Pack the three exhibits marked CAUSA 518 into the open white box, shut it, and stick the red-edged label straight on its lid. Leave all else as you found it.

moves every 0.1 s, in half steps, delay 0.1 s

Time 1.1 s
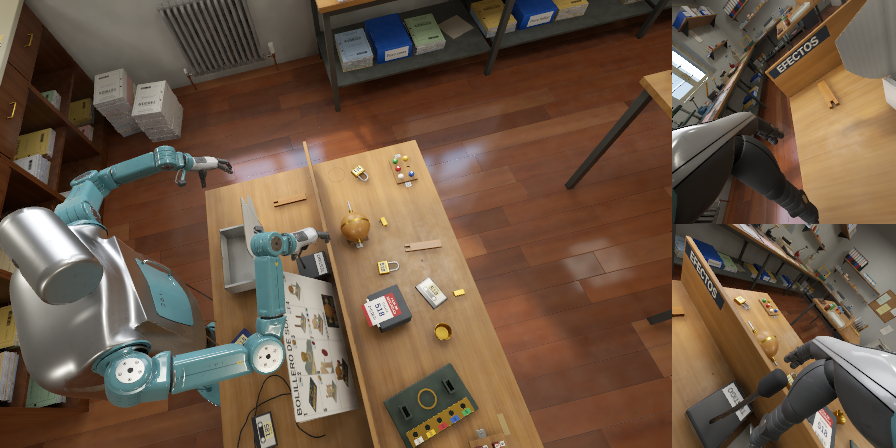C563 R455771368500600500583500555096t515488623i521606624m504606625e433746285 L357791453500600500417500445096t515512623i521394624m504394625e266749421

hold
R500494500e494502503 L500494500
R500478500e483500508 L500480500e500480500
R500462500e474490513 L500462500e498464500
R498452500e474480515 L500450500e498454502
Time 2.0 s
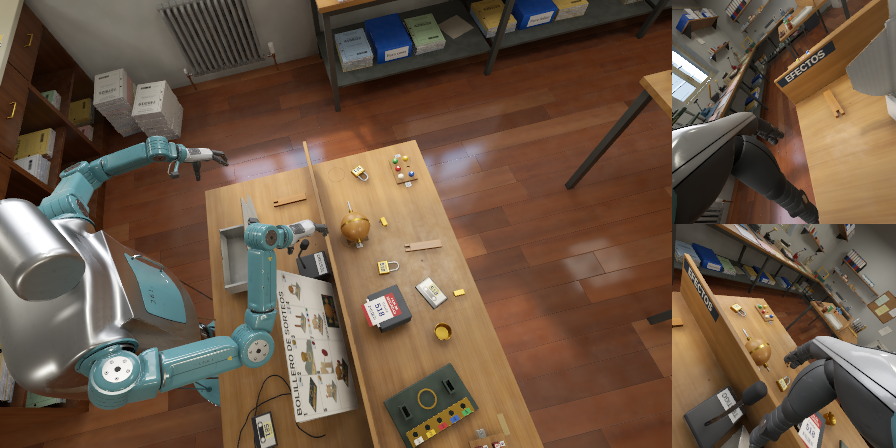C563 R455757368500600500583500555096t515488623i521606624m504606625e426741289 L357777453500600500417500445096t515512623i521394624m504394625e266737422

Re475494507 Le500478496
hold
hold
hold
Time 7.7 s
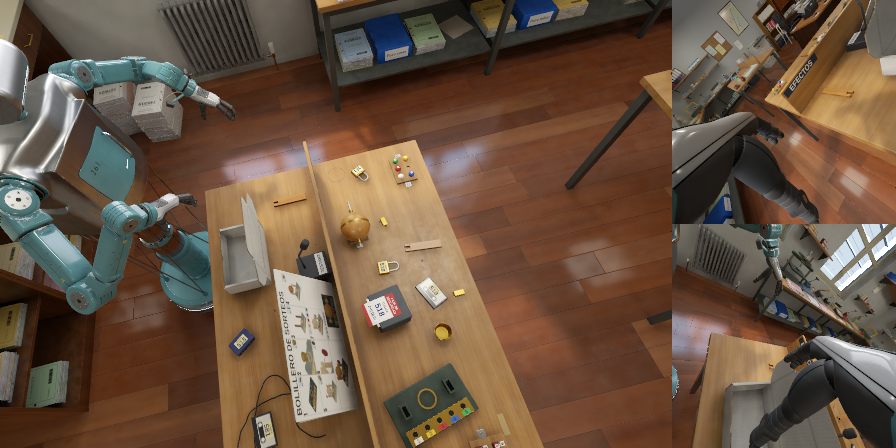C563 R357740385501600500547499588096t515488623i521606624m504606625e308737323 L359767510500600500400500509096t515512623i521394624m504394625e279739551

B491547472
B492541475
B493536478
B494531481
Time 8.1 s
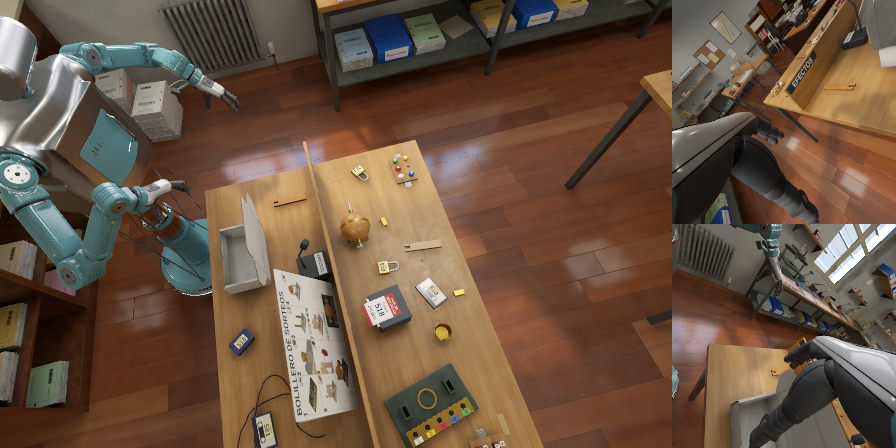C563 R350740396501600500553500585096t515488623i521606624m504606625e295737341 L361767520500600500401500516096t515512623i521394624m504394625e285739571

B495525485
B496519489
B497513492
B499507496
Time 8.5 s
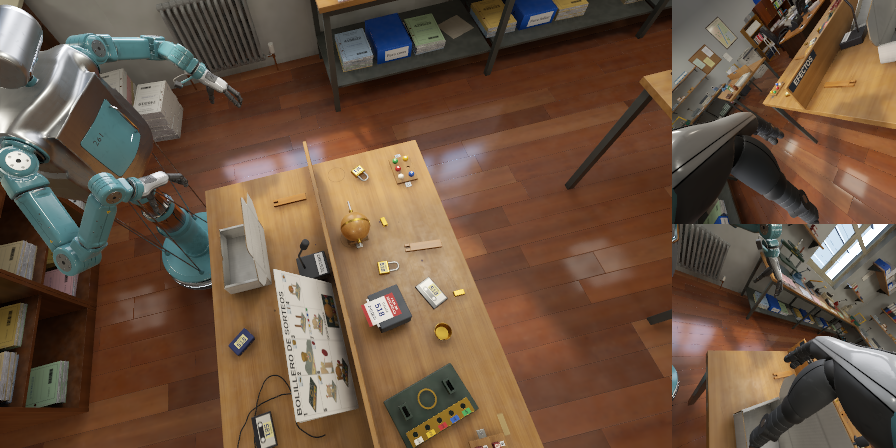C563 R345740403501600500558500582096t515488623i521606624m504606625e288737351 L363767527500600500402500521096t515512623i521394624m504394625e290739581

B500504497
B502507494
B504516487
B507525479
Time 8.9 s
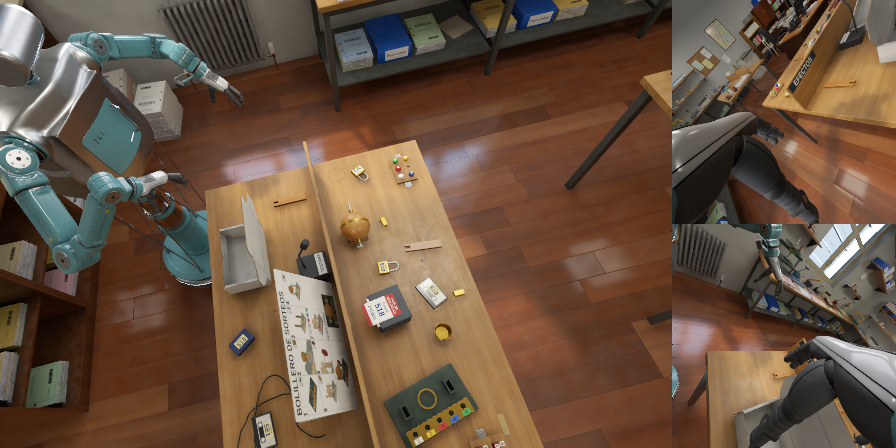C563 R345740404501600500559499581096t515488623i521606624m504606625e287737354 L365766527500600501403500523096t515512623i521394624m504394625e292739583

B509534473
B511541467
B513547461
B515552457
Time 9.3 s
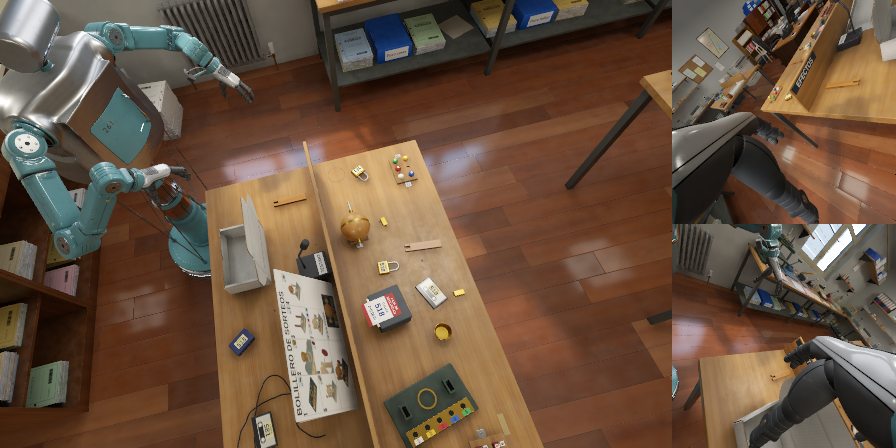C563 R346740411501600500566499575096t515488623i521606624m504606625e283737365 L377766533500600500405500532096t515512623i521394624m504394625e307739593

B517557453
B518560450
B519563447
B519564446
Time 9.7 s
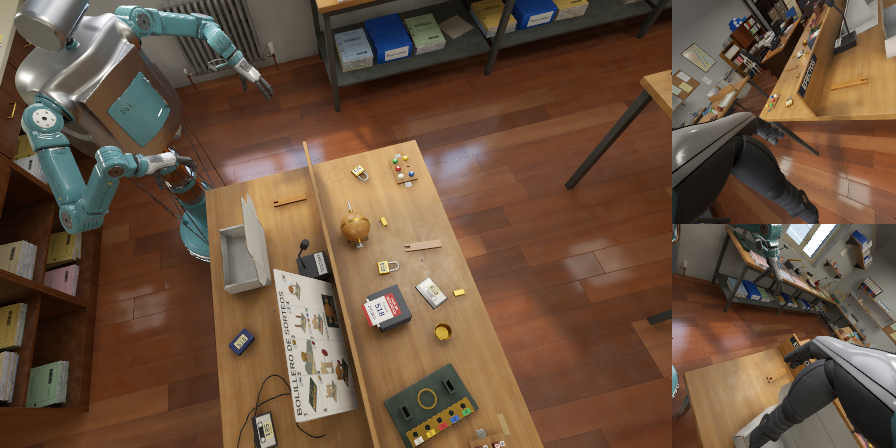C563 R348740423501600500577499564096t515488623i521606624m504606625e279737385 L397766538500600500411500546096t515512623i521394624m504394625e336739608

B519565446
B519564447
B519562448
B518559451
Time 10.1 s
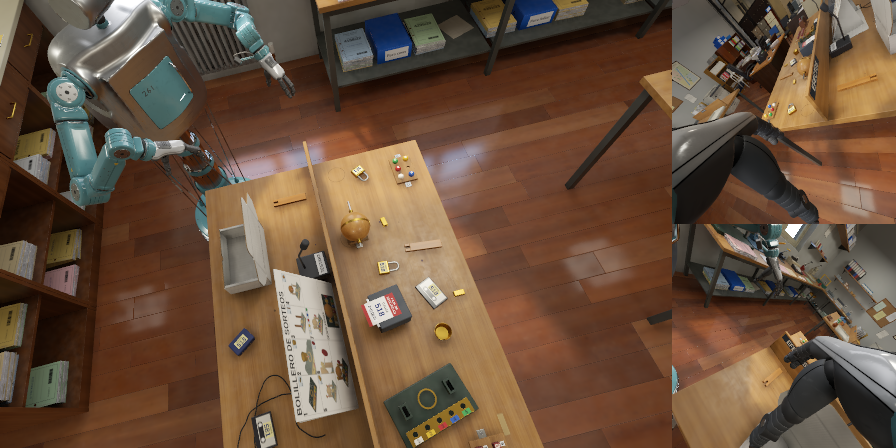C563 R353740435501600500586499550096t515488623i521606624m504606625e279737409 L421767540500600500420500560096t515512623i521394624m504394625e372739619

B516555454
B514550458
B512544463
B510538469
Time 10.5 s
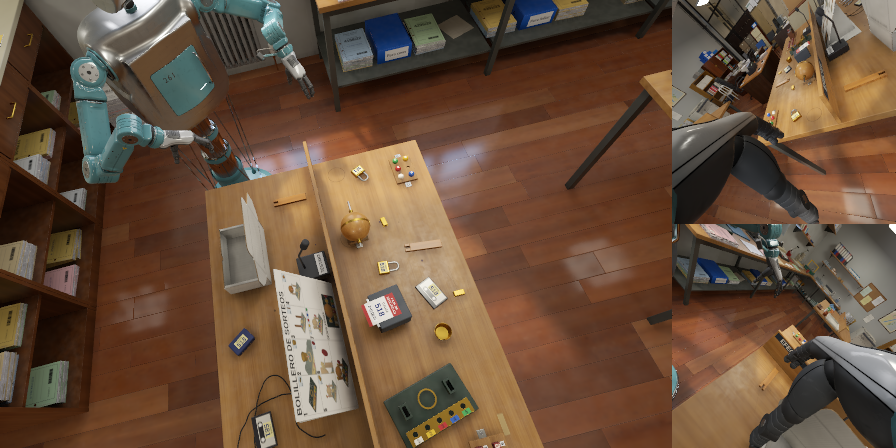C563 R359740444501600500593500538096t515488623i521606624m504606625e281737429 L440767539500600500429500570096t515512623i521394624m504394625e404739624

B509531475
B506522481
B504514488
hold
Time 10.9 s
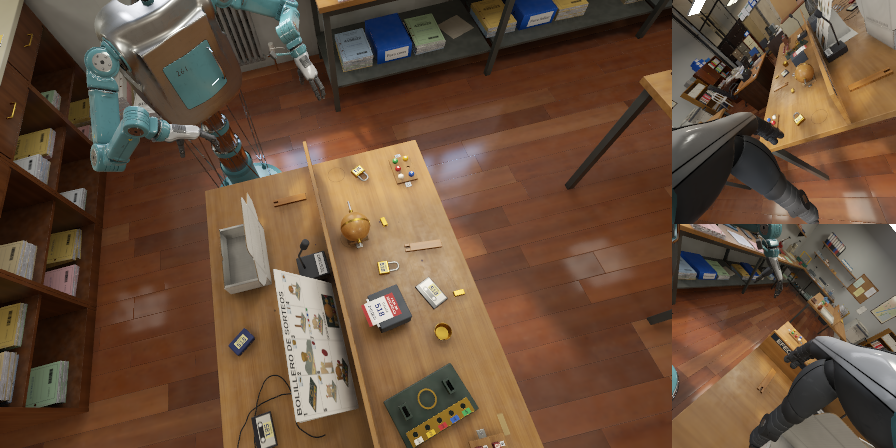C563 R362740448500600500595500531096t515488623i521606624m504606625e284737441 L450767537500600500434500575096t515512623i521394624m504394625e422739625

B501504498
B502508497
B505515495
B507521492
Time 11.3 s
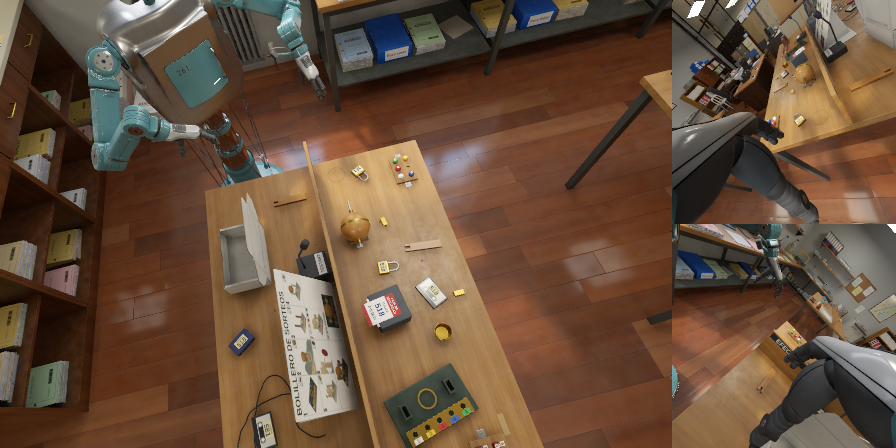C563 R363740449501600500595499530096t515488623i521606624m504606625e286737443 L452766537501600500435500576096t515512623i521394624m504394625e426739625

B509528489
B511534487
B514539486
B515543484
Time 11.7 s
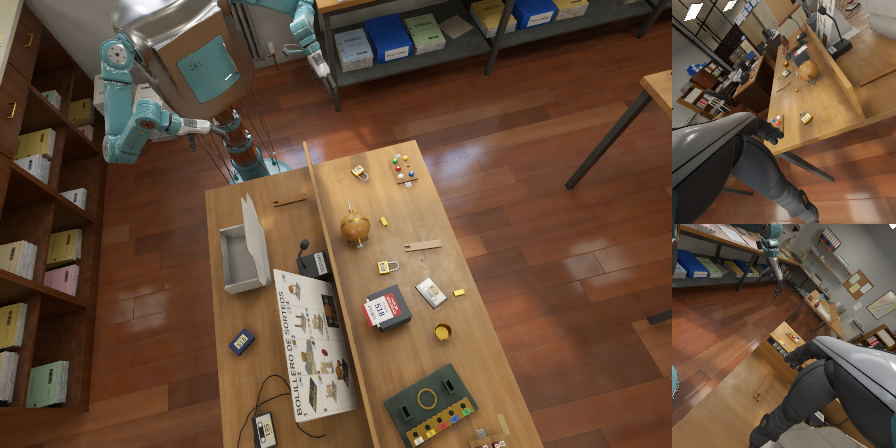C563 R372740454501600500596499527096t515488623i521606624m504606625e293737450 L464766539501600500438500578096t515512623i521394624m504394625e439739627

B517548482
B518552480
B520556478
B521559477
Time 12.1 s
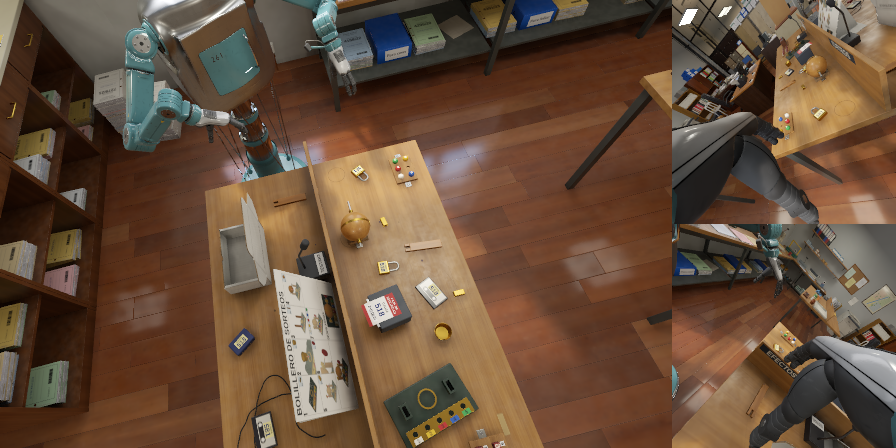C563 R387740462501600500598499521096t515488623i521606624m504606625e308737462 L484766541501600500442500582096t515512623i521394624m504394625e463739631

B522562476
B522564476
B523565475
B524566474
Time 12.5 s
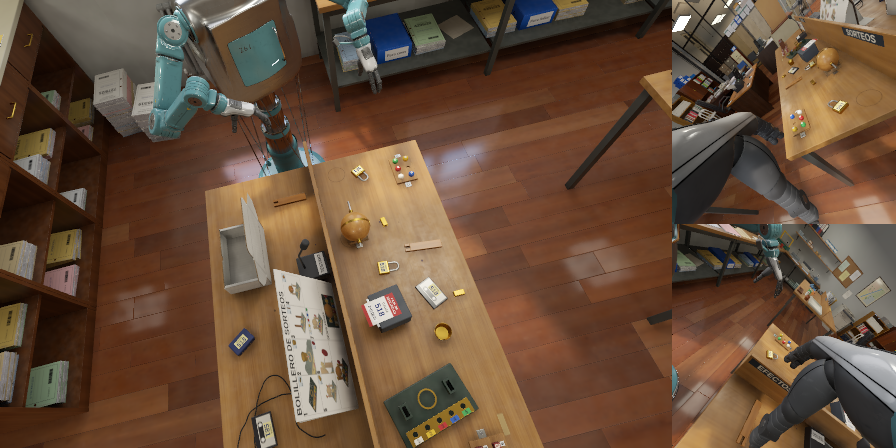C563 R407740471501600500599499514096t515488623i521606624m504606625e327737476 L510766542501600500449500586096t515512623i521394624m504394625e495739633

B524566474
B524566475
B523566475
B522564476
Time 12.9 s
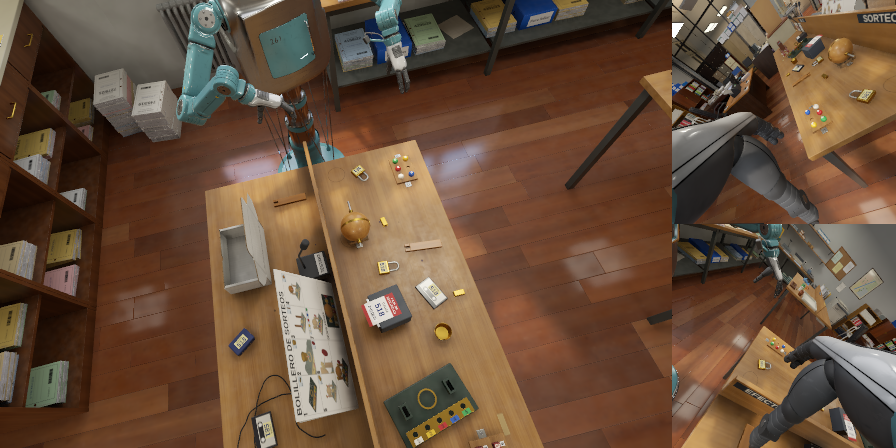C563 R429740478501600500600499506096t515488623i521606624m504606625e350737489 L537766541501600500456500590096t515512623i521394624m504394625e529739633

B522562476
B521559477
B520556478
B518553480
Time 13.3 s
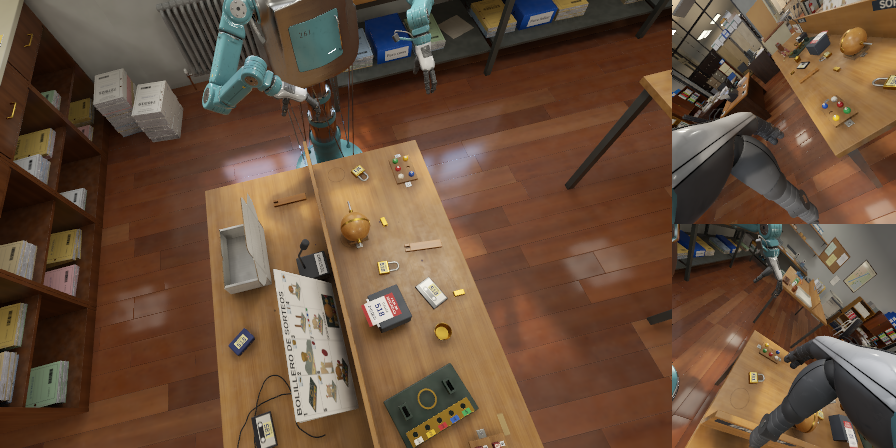C563 R449740483500600500600500498096t515488623i521606624m504606625e372737501 L562767538500600500462500593096t515512623i521394624m504394625e562739630

B517549482
B515544484
B513538485
B512533487
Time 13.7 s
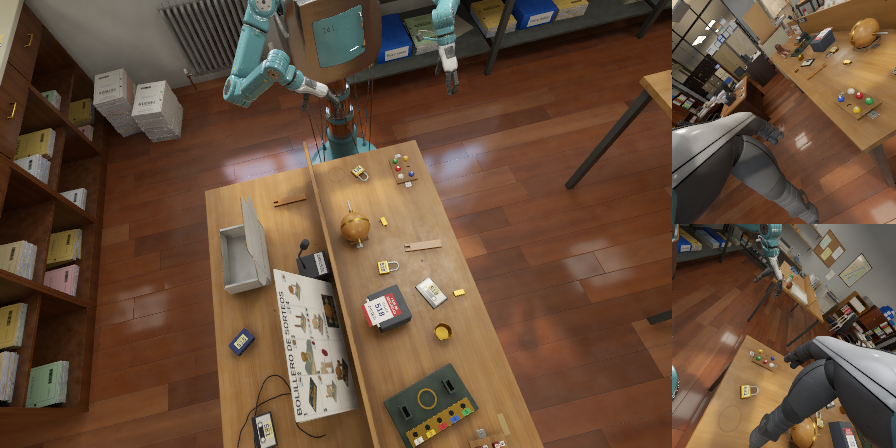C563 R466740486500600500600500493096t515488623i521606624m504606625e390737508 L581767535500600500468500595096t515512623i521394624m504394625e587739626

B510527489
B507522492
B505516494
B503509496
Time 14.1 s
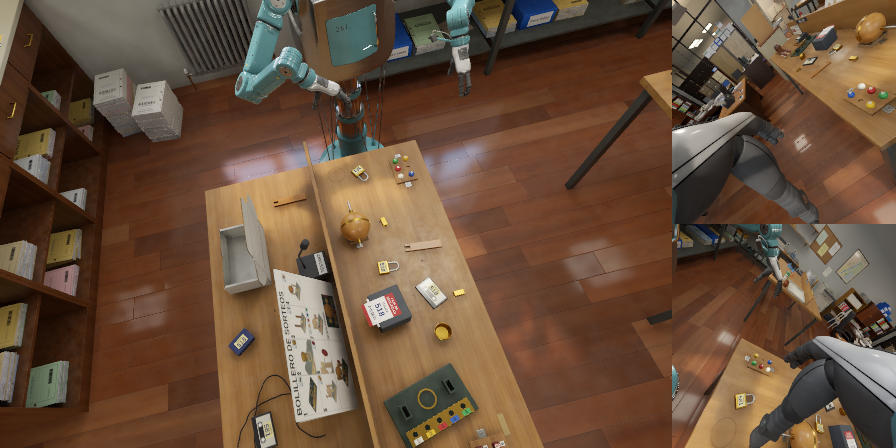C563 R474740487500600500599500490096t515488623i521606624m504606625e400737512 L591767532500600500471500596096t515512623i521394624m504394625e601739623

B501504498
B501505497
B504511493
B506518487
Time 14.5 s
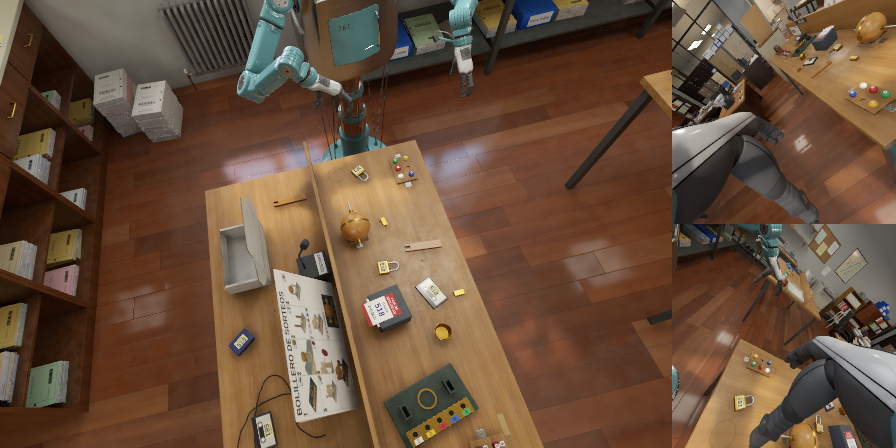C563 R475740487501600500599499489096t515488623i521606624m504606625e402737513 L592766531501600500472500596096t515512623i521394624m504394625e605739622

B509526482
B511534478
B513540473
B515545469
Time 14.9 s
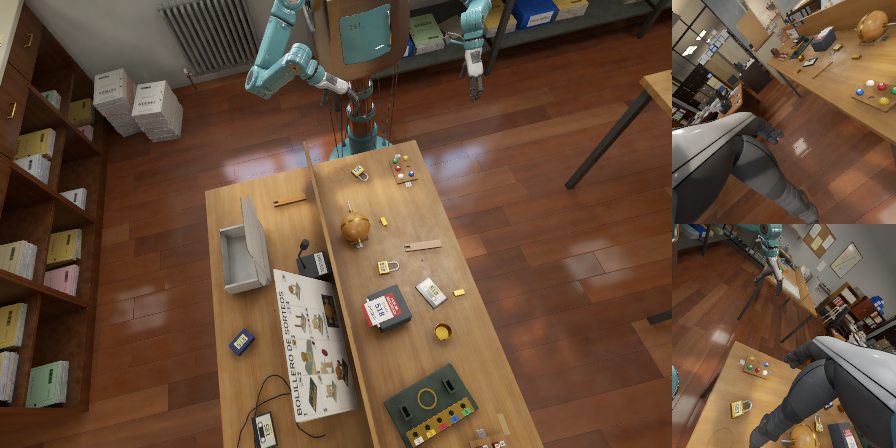C563 R481740489501600500599499484096t515488623i521606624m504606625e410737518 L600766527501600500476500597096t515512623i521394624m504394625e617739617

B517550466
B519554463
B520558460
B521561458
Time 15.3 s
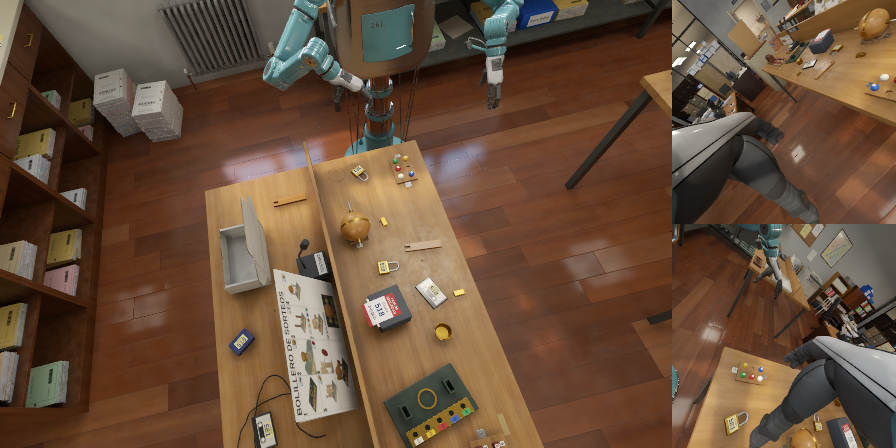C563 R495740491500600499596499472096t515488623i521606624m504606625e425737527 L618766514501600500488500599096t515512623i521394624m504394625e642739603

B523563456
B523565455
B523565455
B523565455
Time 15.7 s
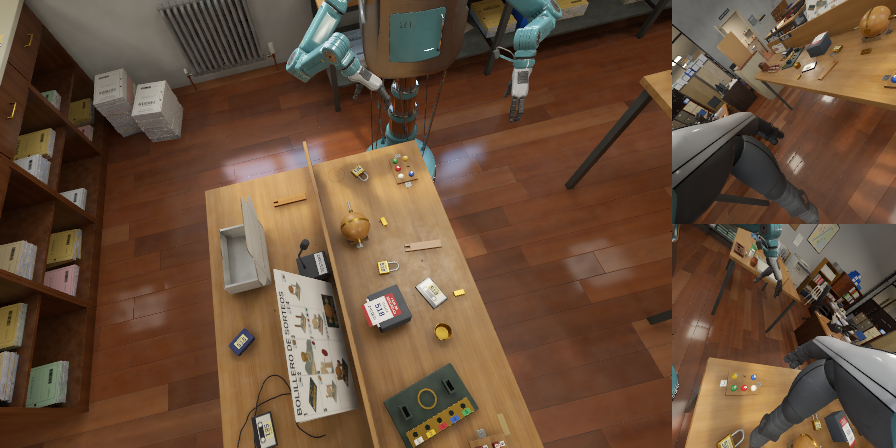C563 R510740491500600499591499459096t515488623i521606624m504606625e446737537 L635767497500600500502500600096t515512623i521394624m504394625e671739583

B523564456
B522562457
B521559459
B519556461
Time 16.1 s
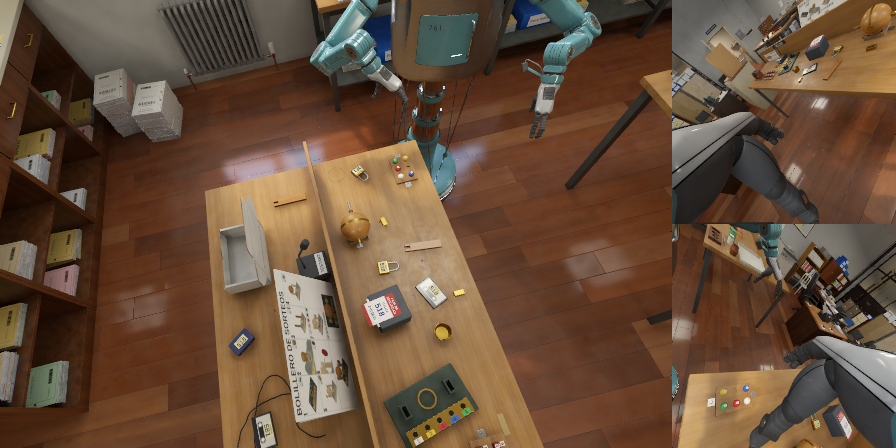C563 R526740488500600499585500447096t515488623i521606624m504606625e468737543 L650767478500600500516500599096t515512623i521394624m504394625e698739557

B518551464
B516546468
B514541472
B512535476
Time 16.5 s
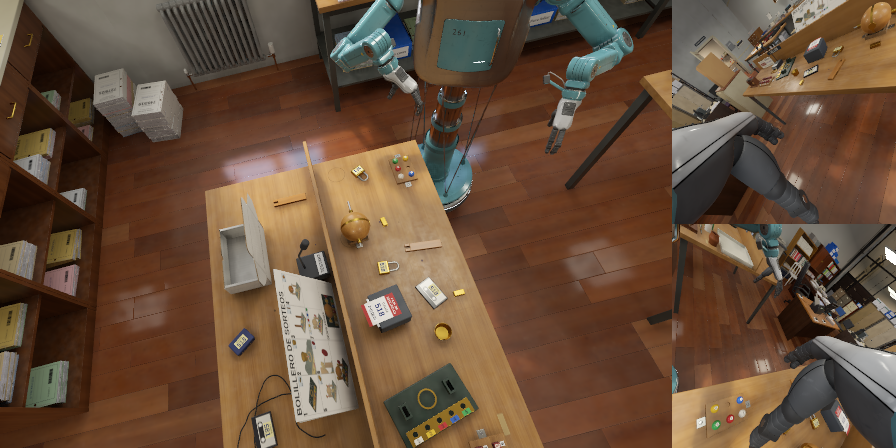C563 R537740485500600499579500438096t515488623i521606624m504606625e487737546 L660767461500600500526500597096t515512623i521394624m504394625e716739534

B509529480
B507522485
B504515490
B502507495
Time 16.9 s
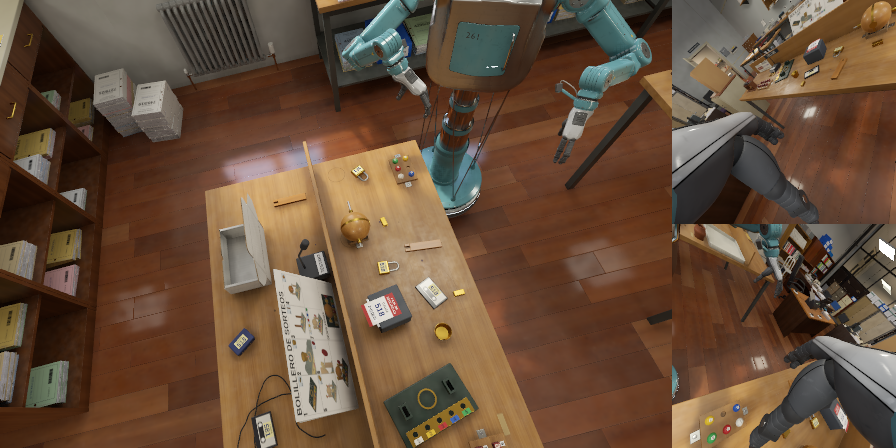C563 R544740483500600499575500434096t515488623i521606624m504606625e498737546 L665767452500600500532500595096t515512623i521394624m504394625e726739520

B502503498
B505504496
B509509492
B515514487
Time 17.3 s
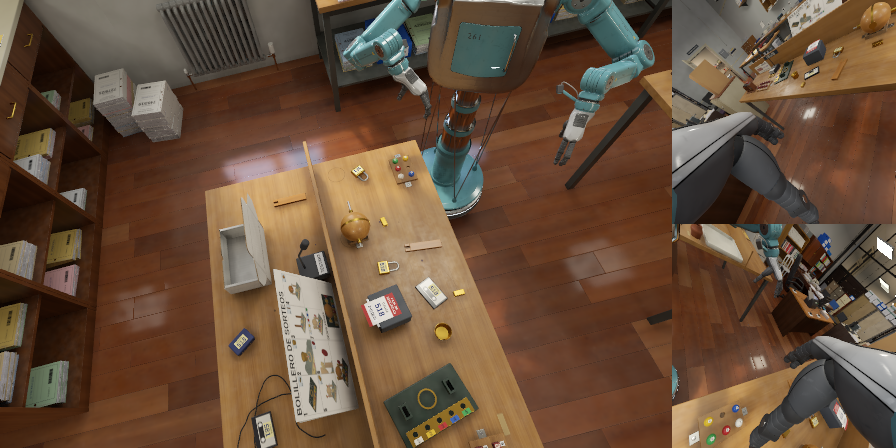C563 R543740483500600499574499433096t515488623i521606624m504606625e500737546 L664766450500600499533500594096t515512623i521394624m504394625e728739517

B520519483
B524524479
B528527476
B532530472
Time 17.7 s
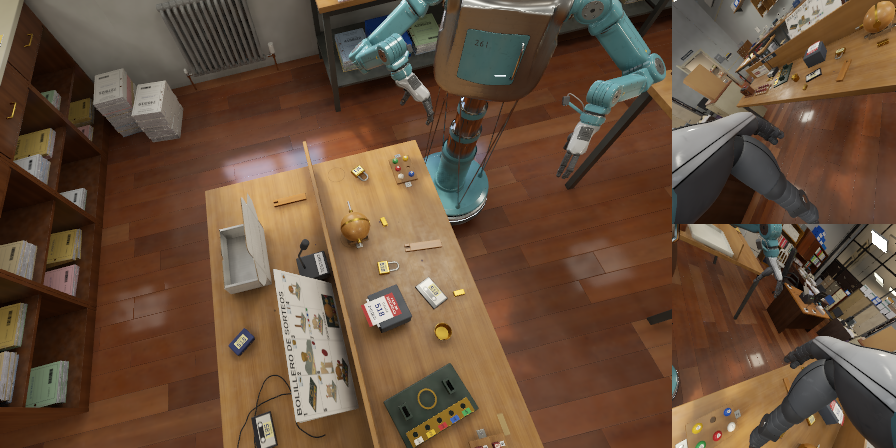C563 R545740475500600499570499429096t515488623i521606624m504606625e504737542 L664766436500600499538500592096t515512623i521394624m504394625e731739501

B536534469
B540537466
B543540463
B545542461
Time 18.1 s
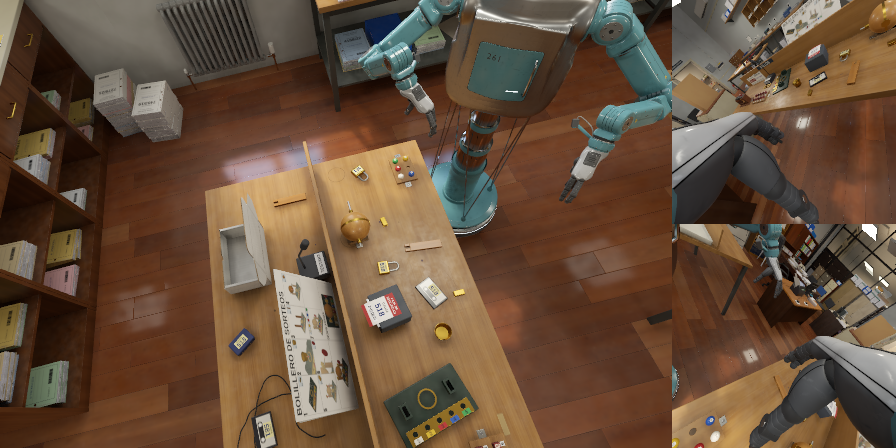C563 R548740462500600499563499422096t515488623i521606624m504606625e513737533 L662766411500600499547500588096t515512623i521394624m504394625e734739472

B547543460
B549545458
B551547456
B552547456
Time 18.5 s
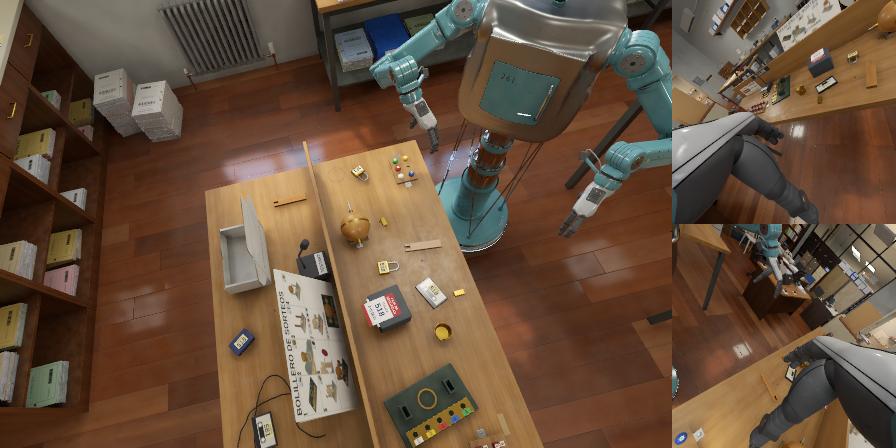C563 R548740446500600499552499415096t515488623i521606624m504606625e523737521 L655766381500600499558500581096t515512623i521394624m504394625e734739432

B553547456
B552548455
B552547455
B551546457
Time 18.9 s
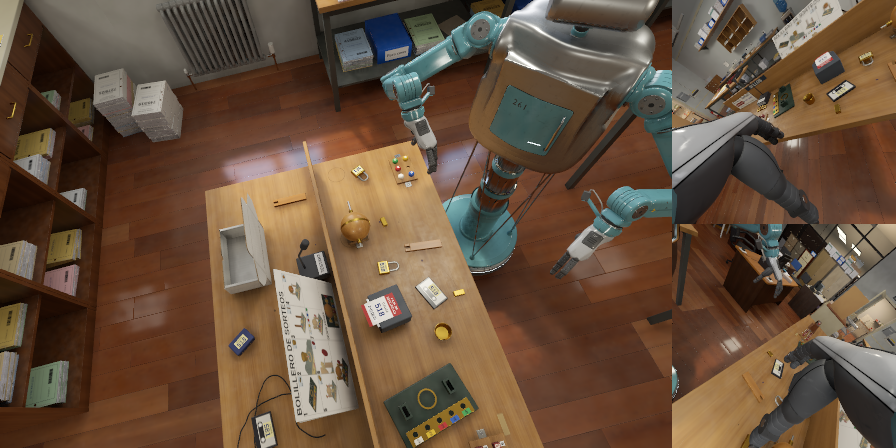C563 R546740428500600499540499408096t515488623i521606624m504606625e532737506 L643767349500600500569500572096t515512623i521394624m504394625e729739388

B549545458
B547543460
B545541462
B542539464
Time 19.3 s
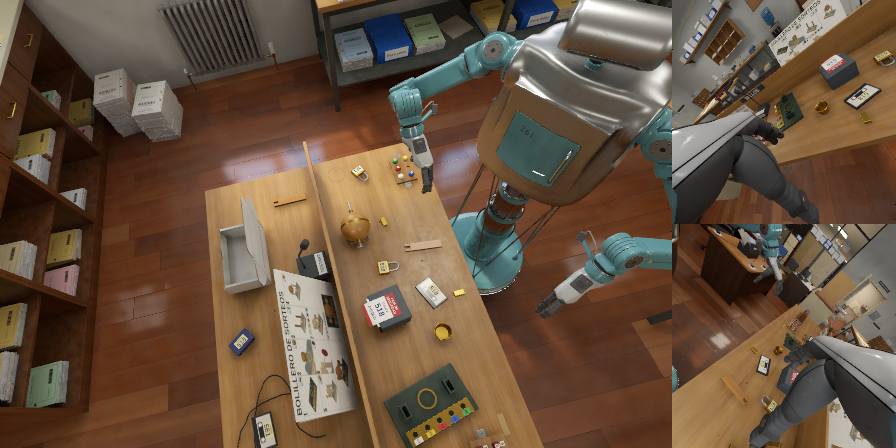C563 R542740412500600499528500404096t515488623i521606624m504606625e538737491 L628767321500600500578500563096t515512623i521394624m504394625e718739348

B538536466
B535533469
B531530473
B527526477
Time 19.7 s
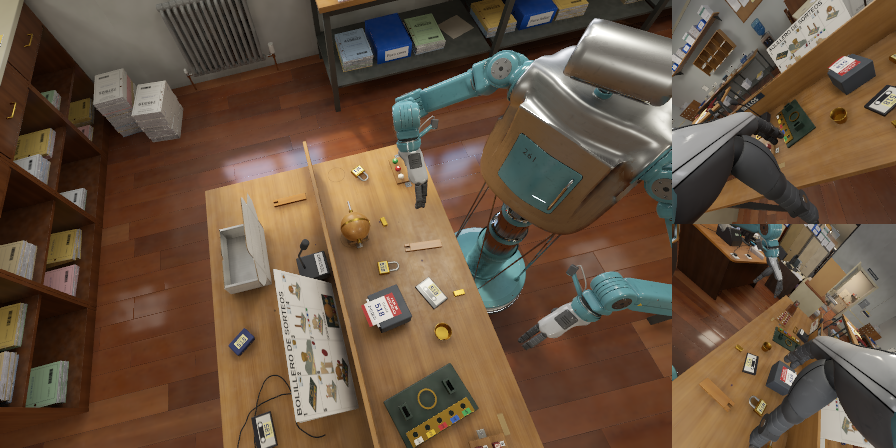C563 R538740400500600499518500402096t515488623i521606624m504606625e542737479 L614767300500600500584500555096t515512623i521394624m504394625e705739318

B523522480
B519518484
B514513488
B509508492
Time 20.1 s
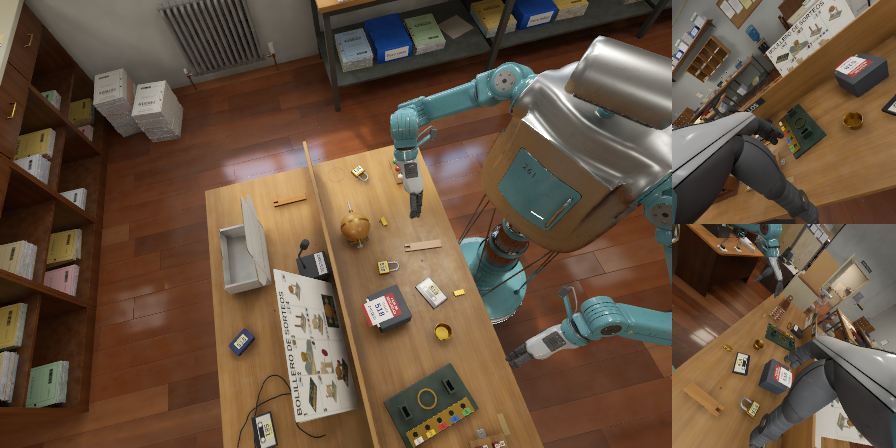C563 R535740393500600500512500401096t515488623i521606624m504606625e543737471 L605767289500600500587500550096t515512623i521394624m504394625e697739299

B504504496
hold
hold
hold
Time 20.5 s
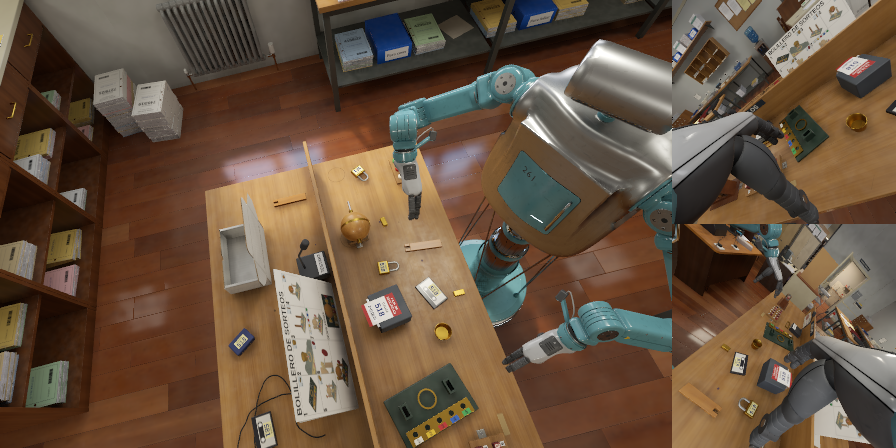C563 R534740392500600500511500401096t515488623i521606624m504606625e543737469 L603767287500600500587500549096t515512623i521394624m504394625e694739295

hold
R496512496t500501500i500499500m500499500 L489508511t500499500i500501500m500501500
R493526491t500506501i500494501m500493500 L479516526500498500500t500497501i500502501
R486544484t500508501i500493501m500494500 L465526545t500487503i500508502m500505500
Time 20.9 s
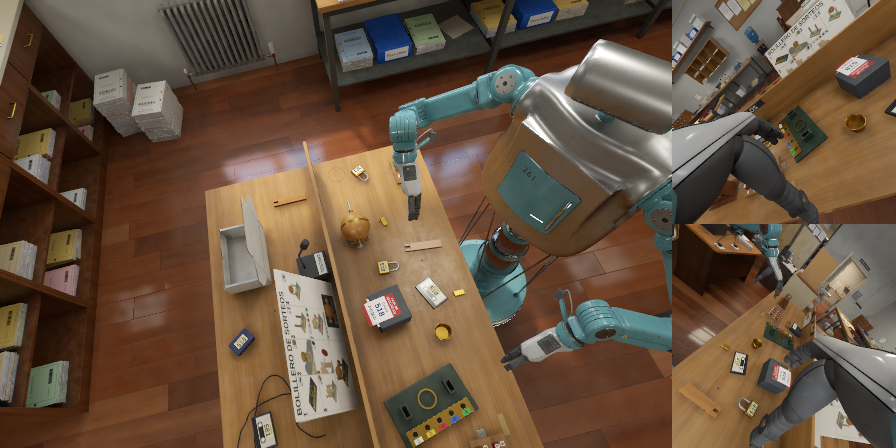C563 R534742392500600500511500401096t515489623i521605625m504606625e544737469 L602768289500600500587500549096t515511623i521395624m504394625e693740296

R482558478500498500500t500510503i500490502m500495500 L452534557500496500500t500498501i500502501m500503500
R479570474t500503500i500498500 L443542567
R477576471t500502500i500498500 L440544570500496500500
R475580471t500512501i500493501m500495500 L442544572500496500500
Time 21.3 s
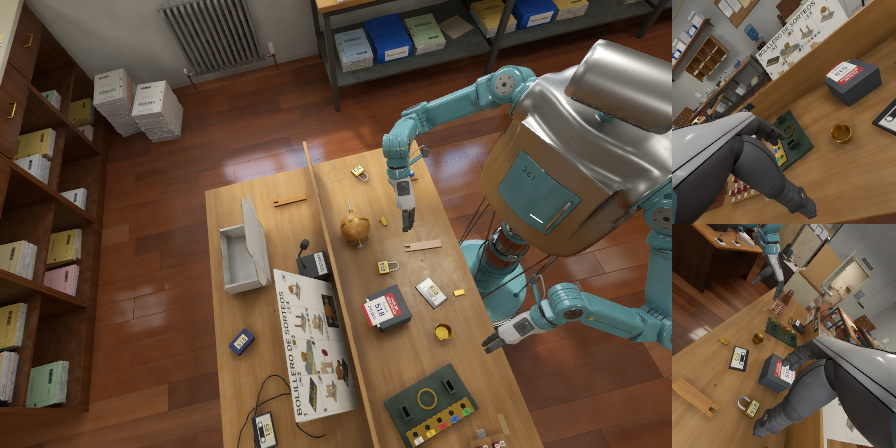C563 R530755387500600500512500401086t515497625i521596626m504600625e546741468 L591775302500600500586500551095t515507624i521398625m504397625e682749301

R475580471500498500500t500499499i500499500m500498500 L442544572500496500500
R477578471t500503500i500498500m500498500 L442544572500496500500
R477578471t500512500i500492500m500495500 L440544572500496502500
R475578471500498502500t500501500i500501500m500498500 L440544572500496502500
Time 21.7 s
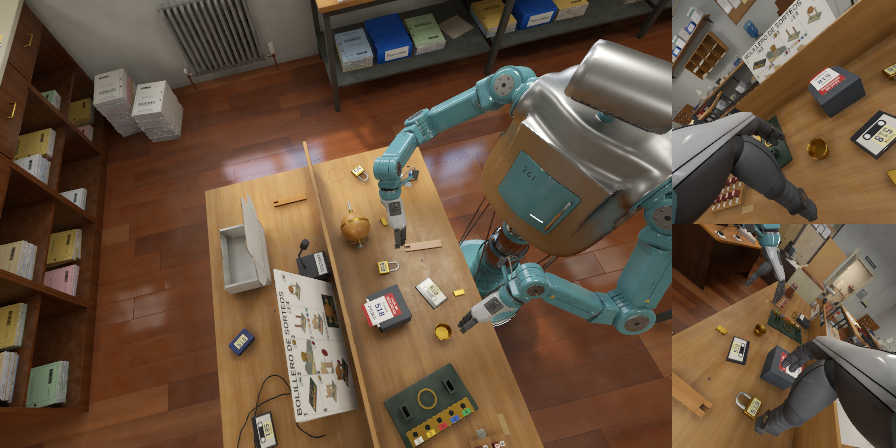C563 R525772380501600500513500401079t515501625i521593626m504597625e550746464 L579785317500600500584500554096t515508624i521398625m504397625e668759312

R477578471t500495499i500503499 L442544570500496500500
R477578471 L442542570502496500500
R477578471i500503499m500501500 L442542570
R479572474 L445542569500496500500e449504549
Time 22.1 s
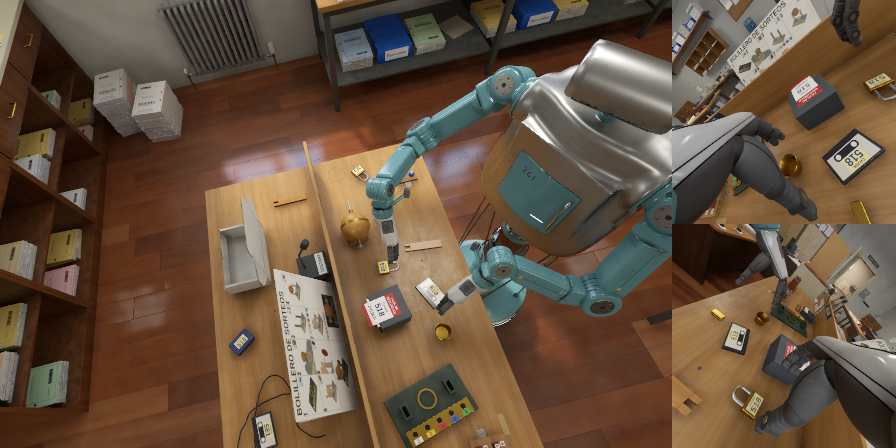C563 R519789374500600500514500401080t515500624i521594625m504595625e552749457 L566794333501600500582499557096t515508624i521398625m504397625e656763324

R480562478500498502500 L449538561
R486544482 L461528546500498502500
R491528489 L475520532
R496514496 L488510515
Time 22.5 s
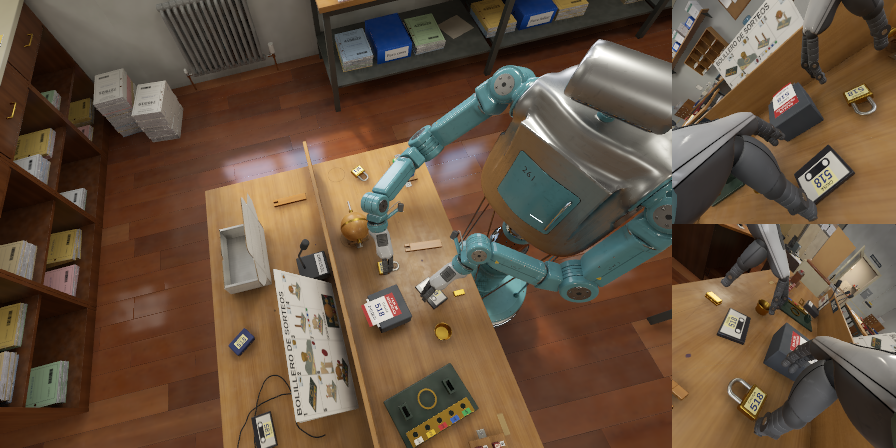C563 R516801370500600500515500401082t515499624i521595625m504595625e553750449 L556802345500600500581500558096t515508624i521398625m504397625e646763334

hold
hold
R500514500t500503500i500496500m500497500 L500514500t500497500i500501500m500503500
R500534502t500509500i500491500m500492500 L500532504500498500500t500495500i500507500m500508500
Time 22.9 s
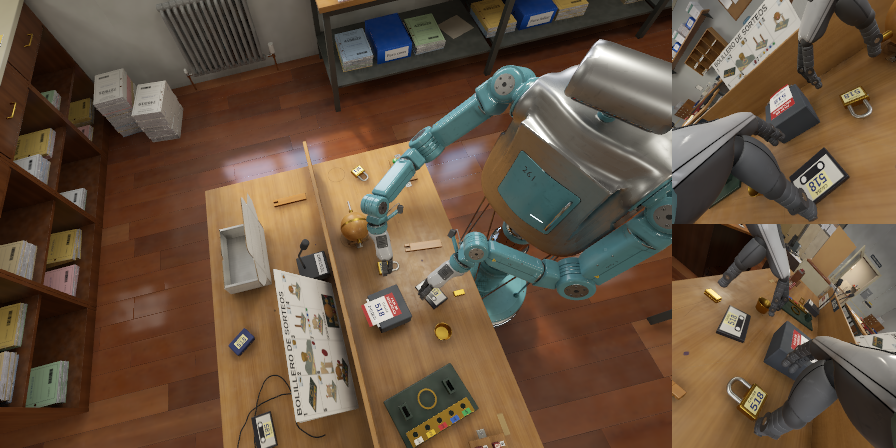C563 R515802370500600500515500401082t515498624i521595625m504595625e553750448 L555802346500600500581500558096t515508624i521398625m504397625e645763336

R502554502500498498500t500503500i500498500m500499500 L499552508t500495500i500510500m500510500
R502564502t500510501i500494501m500497500 L499566508t500495500i500504500m500505500
R502564500t500503500i500496500m500496500 L499566506t500495500i500503500m500504500
R500556502t500504500m500495500 L500556502t500497500m500501500
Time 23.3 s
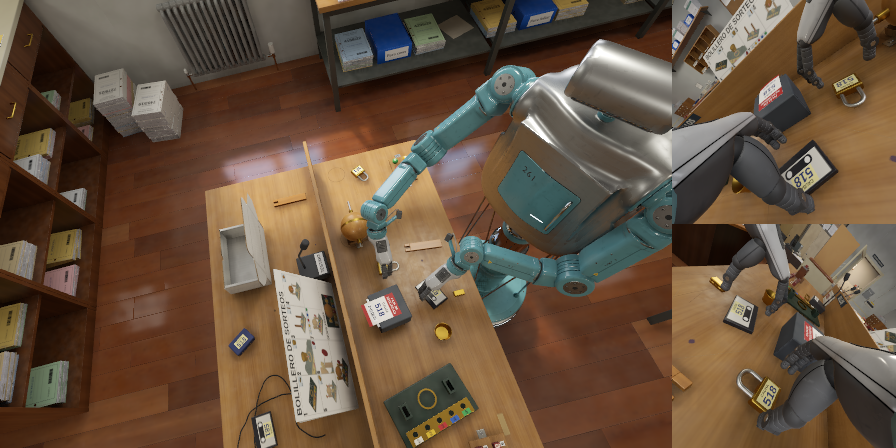C563 R516814370501600500516500401068t515506625i521589626m504591625e554751445 L555814347500600500581500559081t515502624i521406626m504406625e645764339

R500542500t500502500i500497500m500495500 L502542500t500491501i500507500m500504500
R500528500t500504500i500498500m500498500 L502528500t500499500i500499500m500501500
R500514500t500512500i500492500m500496500 L500514500t500492500i500503500m500503500
Rt500501500i500499500m500499500 Lt500502500i500498500m500499500
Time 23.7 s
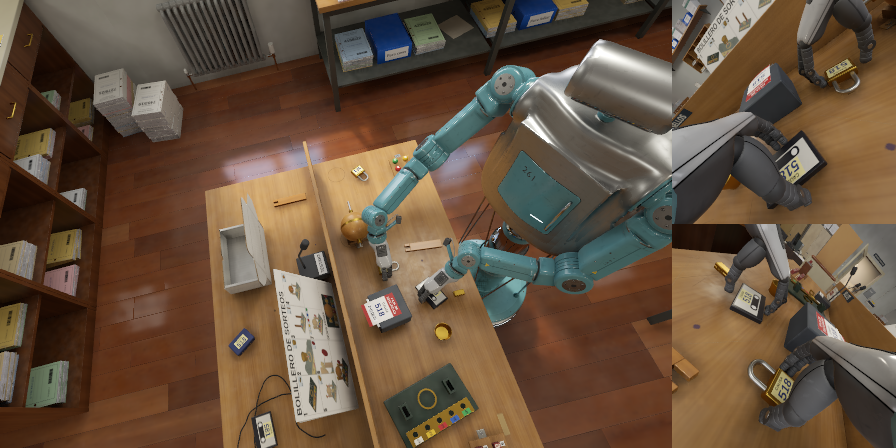C563 R516823370500600500516500401059t515510625i521584626m504585625e556752441 L555822347500600500581500559073t515496625i521409626m504409625e645765341

Ri500501500m500499500 L500500500t500502500
Ri500503500
Rt500502500i500497500m500497500 Lt500499500i500501500m500503500
Ri500495500m500495500 Lt500497500i500503500m500505500
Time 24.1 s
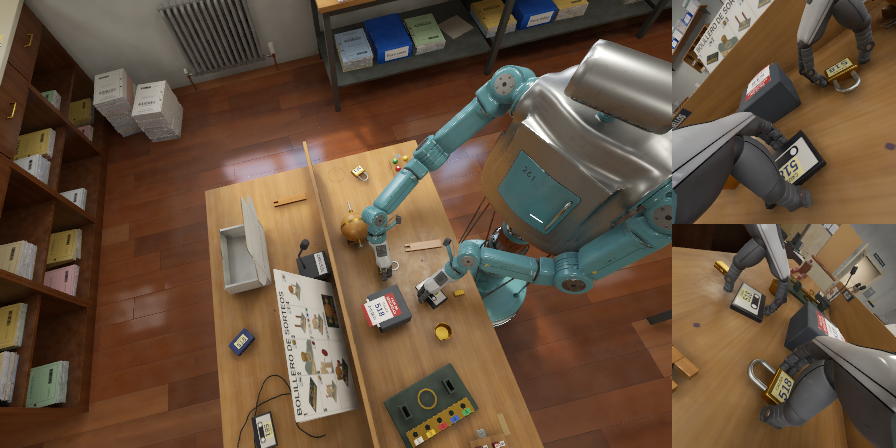C563 R516823370500600500516500401058t515511625i521583626m504584625e556752441 L555823347500600500581500559074t515497625i521408626m504408625e645765341

Rt500504500m500495500 Lm500505500
Rt500504500i500500499m500495500 Lt500497500i500503500m500505500
Rt500504500i500501500m500495500 Lt500497500i500503500m500505500
Rt500504500m500495500 Li500503500m500505500
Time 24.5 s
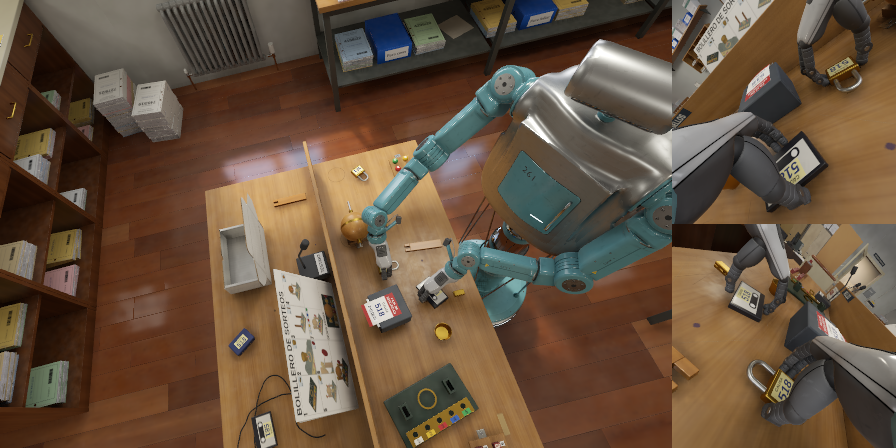C563 R516823370500600500516500401049t515515625i521580625m504579626e556752441 L555823347500600500581500559066t515494625i521411626m504414625e645765341

Rt500503499i500497500m500499499 Lt500497500i500503500m500505500
Rt500512498i500491499m500497499 Lt500502500i500503500m499500500
Rt501519496i500486498m500494498 Li500503500m500499500
Rt501520496i500487498m500493498 Li500503500
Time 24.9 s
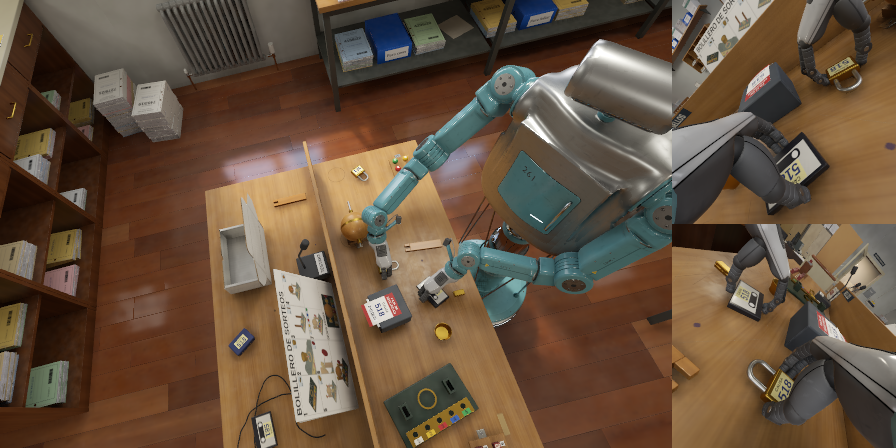C563 R516823370500600500516500401046t515517624i521578625m504578625e556752441 L555823347500600500581500559063t515494625i521415626m504417625e645765341

Rt501521496i499486498m500491498 Li500504500
Rm500491498 Lt500501500
Lt500502500i500504500
Lt500496500i500502500m500502500
Lt500487500i500506499m500505499
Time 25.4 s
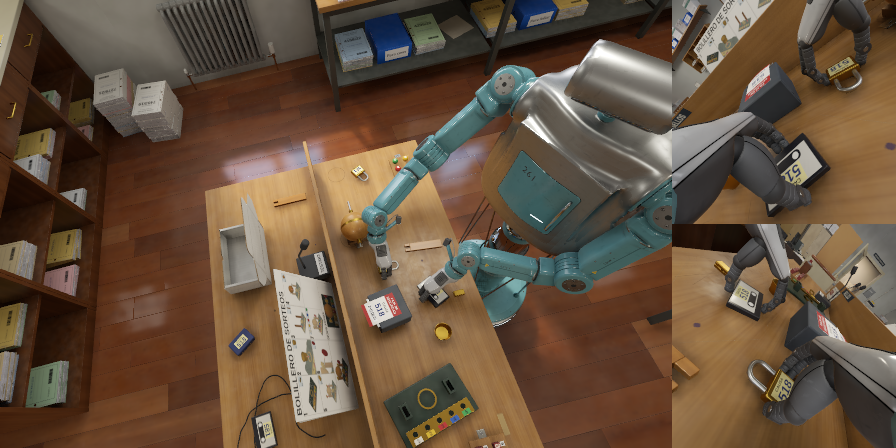C563 R516823370500600500516500401045t515517624i521577625m504577625e556752441 L555823347500600500581500559064t515496625i521419626m504416625e645765341

Lt501478499i500510499m500507499
R500496500 L500498500t501479498i500512498m500506499
R500480500 L500484500t501479498i499515498m500508499
R500460500 L500468500t501479498e499498488
